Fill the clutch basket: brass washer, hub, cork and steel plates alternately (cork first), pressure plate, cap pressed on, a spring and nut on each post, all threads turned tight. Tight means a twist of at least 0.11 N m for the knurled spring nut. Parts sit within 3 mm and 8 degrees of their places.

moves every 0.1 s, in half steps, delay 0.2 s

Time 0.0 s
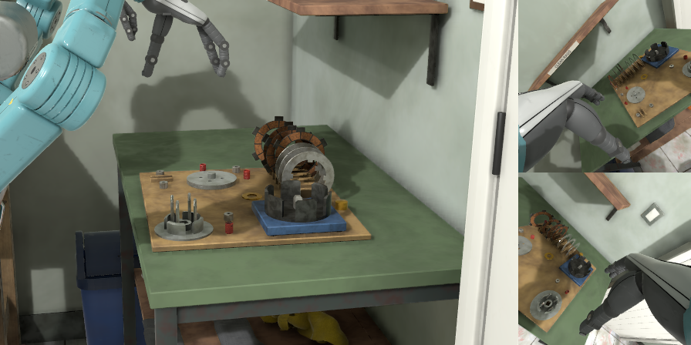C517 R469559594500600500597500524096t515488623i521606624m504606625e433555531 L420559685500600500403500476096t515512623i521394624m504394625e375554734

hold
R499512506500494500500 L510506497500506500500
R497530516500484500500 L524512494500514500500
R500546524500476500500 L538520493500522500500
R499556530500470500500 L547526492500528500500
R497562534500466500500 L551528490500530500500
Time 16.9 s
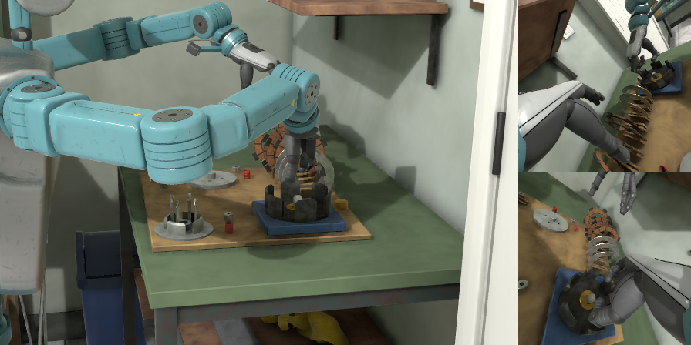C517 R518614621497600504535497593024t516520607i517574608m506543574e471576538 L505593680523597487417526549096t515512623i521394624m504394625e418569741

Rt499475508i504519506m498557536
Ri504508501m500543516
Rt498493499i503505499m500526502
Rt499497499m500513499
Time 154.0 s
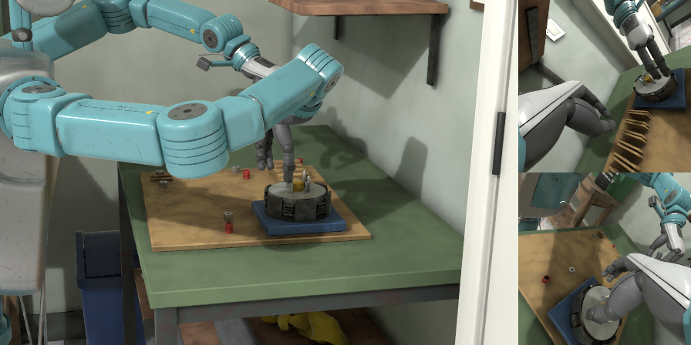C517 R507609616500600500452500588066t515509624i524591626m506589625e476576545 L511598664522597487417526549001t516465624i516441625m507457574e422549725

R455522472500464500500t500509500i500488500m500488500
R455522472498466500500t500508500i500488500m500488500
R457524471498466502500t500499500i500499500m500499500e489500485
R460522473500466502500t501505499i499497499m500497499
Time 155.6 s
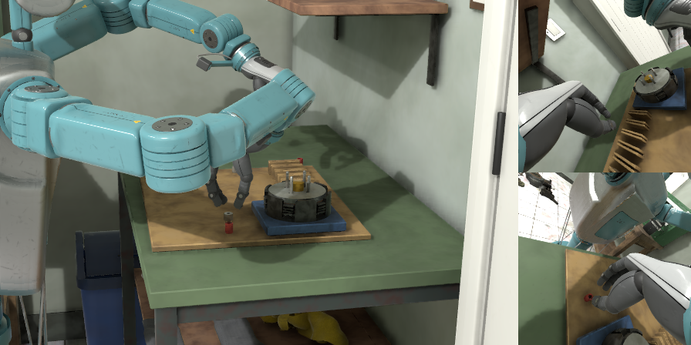C517 R487619604500600500414500551021t515529624i524565625m507565625e470579538 L511598665522597487417526549001t516465624i516441625m507457574e422549725

R500538500
R500542500
R500536500
R500526500
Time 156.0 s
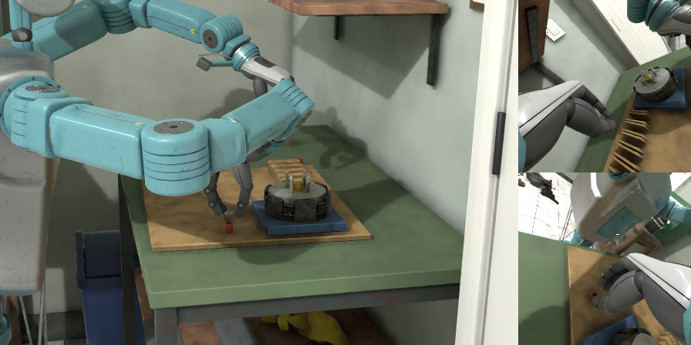C517 R487624604500600499414500551022t515528624i524565625m507566625e470580538 L511598665522597487417526549001t516465624i516441625m507457574e422549725

R500516500
R500508500
hold
hold
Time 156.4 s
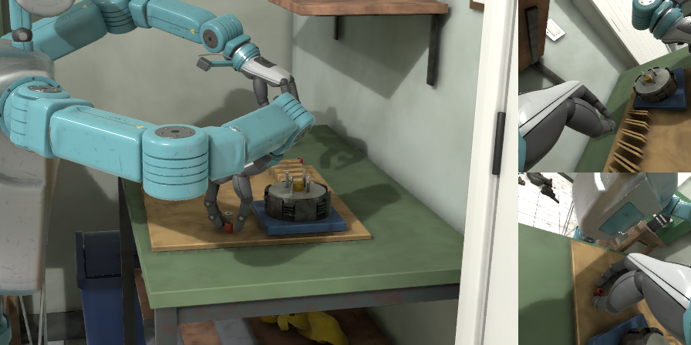C517 R487629604500600499414500551022t515528624i524565625m507566625e470582538 L511598665522597487417526549001t516465624i516441625m507457574e422549725

hold
Rt500505500i500495500m500495500
hold
Ri500495500m500495500
Rt500504500i500495500m500495500
Rt500504500i500495500m500495500
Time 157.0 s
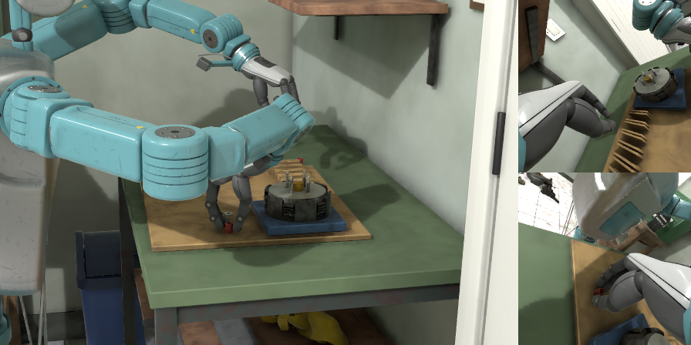C517 R487629604500600499414500551018t515531624i524563625m507563625e470582538 L511598665522597487417526549001t516465624i516441625m507457574e422549725

Rt500504500i500495500m500495500
Rt500499500i500494500m500500499
Rt500504498i500498499m500498498
Rt501508497m499497498
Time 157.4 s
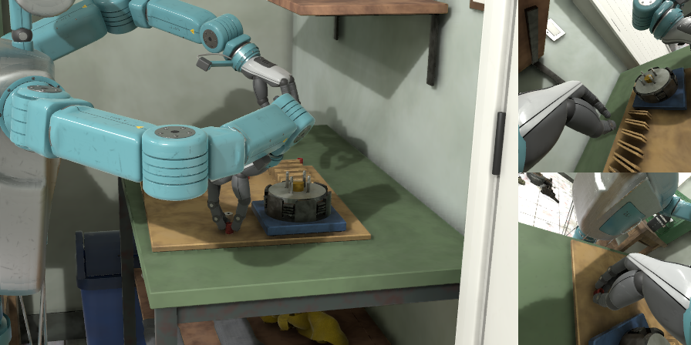C517 R487629604500600499414500551009t515534625i524557626m507558626e470582538 L511598665522597487417526549001t516465624i516441625m507457574e422549725

Rt501507498i499501499
Rt501505499i499499499
hold
R500496500
